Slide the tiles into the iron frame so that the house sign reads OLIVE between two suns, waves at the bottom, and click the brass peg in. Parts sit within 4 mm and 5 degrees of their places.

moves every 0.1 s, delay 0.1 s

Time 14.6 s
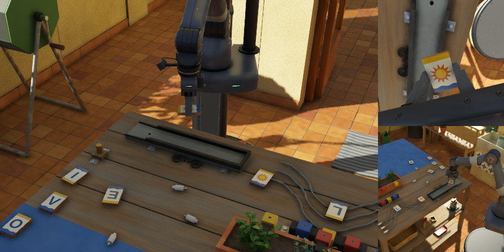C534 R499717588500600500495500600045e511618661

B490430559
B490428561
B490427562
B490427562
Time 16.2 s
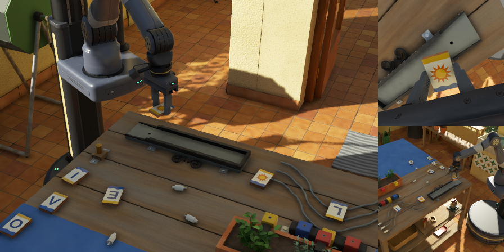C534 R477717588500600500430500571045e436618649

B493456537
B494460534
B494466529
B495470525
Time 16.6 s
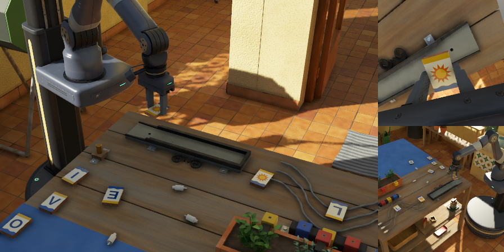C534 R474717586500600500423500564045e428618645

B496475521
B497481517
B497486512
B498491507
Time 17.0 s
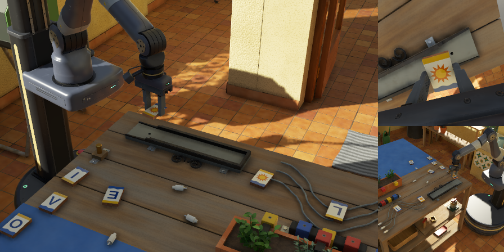C534 R473718585500600500419500558045e422618640

B499495505
B501491512
B504477528
B507463544
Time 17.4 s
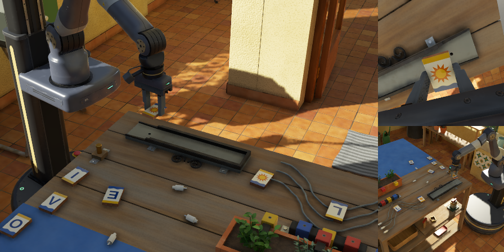C534 R474717586500600500417500556045e421618638

B509456552
B509458550
B507467540
B503482522
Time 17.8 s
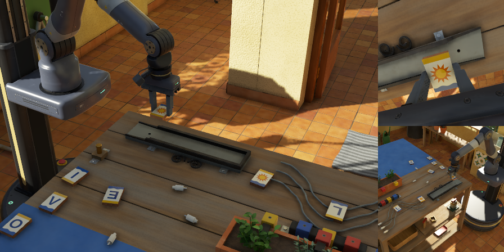C534 R480718584500600500410500543045e420618628

hold
hold
hold
hold
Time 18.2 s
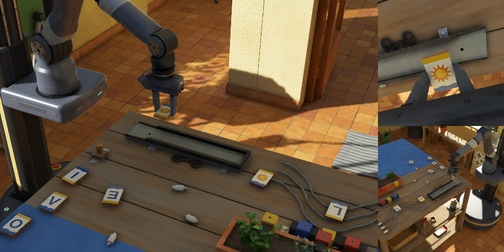C534 R481717584500600500409500540045e420618628

hold
R497500501
R493501503
R484504507500501500500
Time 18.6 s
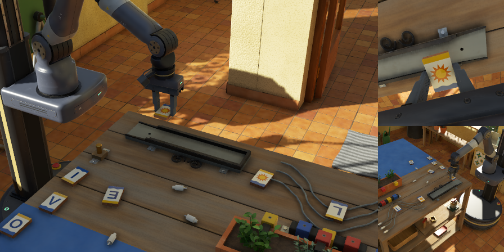C534 R480718585500600500409500541045e420618628

R474508512
R465512515500502500500
R460514518500502500500
R464517517500502500500
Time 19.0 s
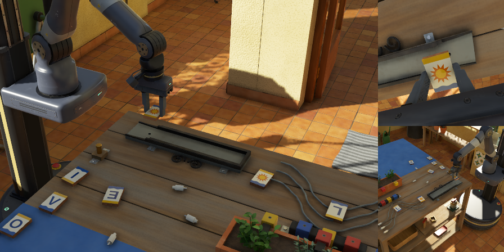C534 R470722589500600500409500542045e414614631

R470520513
R481522508
R491521504
R496515502
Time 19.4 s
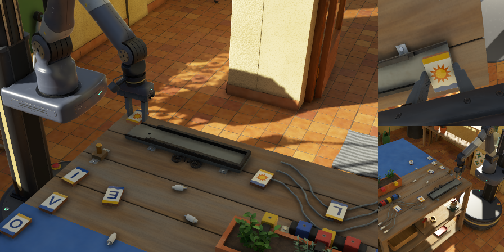C534 R457731595500600500410500544045e411613631

R498508501500501500500
hold
R500500500
hold
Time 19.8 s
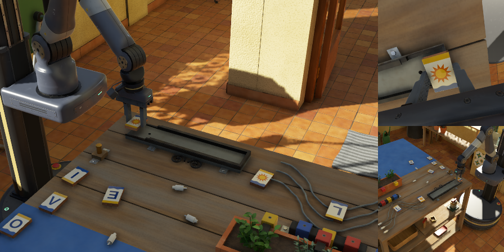C534 R456735595500600500411500545045e412613631

hold
R500500500
R501502500500499500500
R501506500
R500509501500499500500
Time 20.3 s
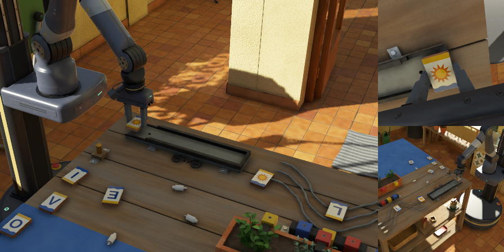C534 R457736595500600500410500544045e413614630

R499510501
R500509500
R500506500
R500503500500500500510
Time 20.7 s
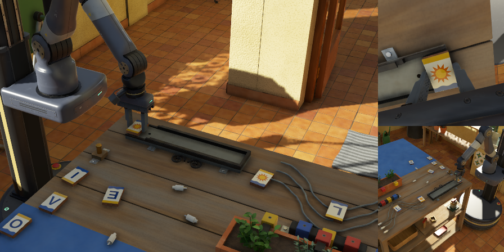C534 R457740595500600500410500543045e415615629

R499501500500500500507
hold
hold
R500500500
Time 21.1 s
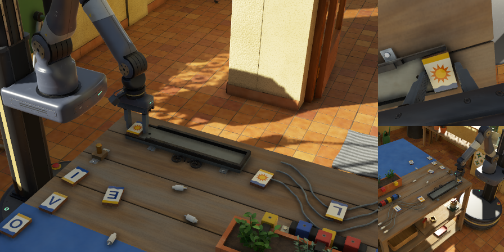C534 R457740595500600500410500543052e416616628

R502499499
R505499498
R511498494
R517498491
R522499488
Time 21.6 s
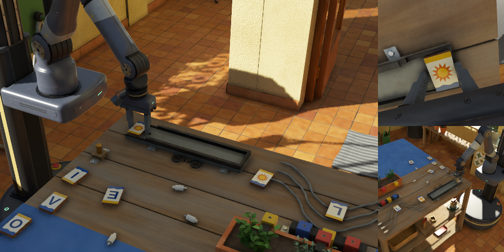C534 R461740593500600500410500543052e418617627

R524500488
R524500488
R521499489
R514499493
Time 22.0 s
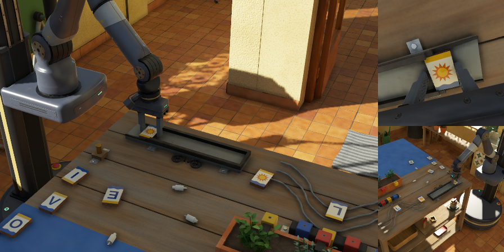C534 R470740589499600500410499543052e423621624

R507500497
hold
hold
R499499500
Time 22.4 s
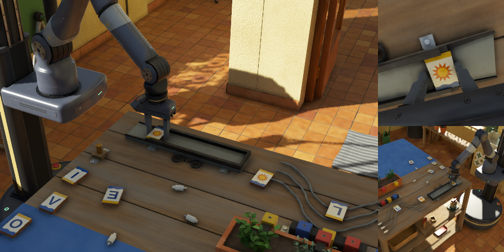C534 R474740587500600500410500543052e425623623

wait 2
R499498500
R498495500
R497485501
R496475499
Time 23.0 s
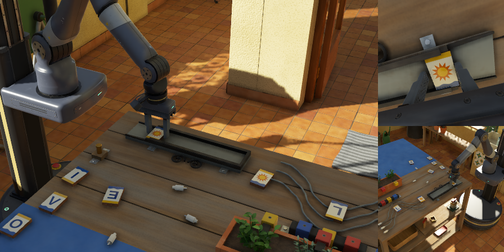C534 R474739587500600500410500543052e424621624

R491471493
R485473485500500500514
R476482474
R469492466
